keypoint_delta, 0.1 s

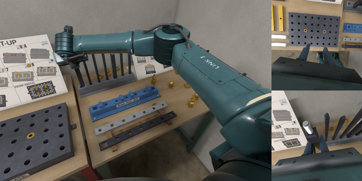R -278 282 516, -34 64 69, 89 0 45, 20. L -404 194 114, -10 94 32, 96 0 29, 45. Base. Head -27 41. Camera 507, 0 66 75, 100 0 0

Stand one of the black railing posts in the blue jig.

R530506458517500509483500491 L500500499500500501500500501
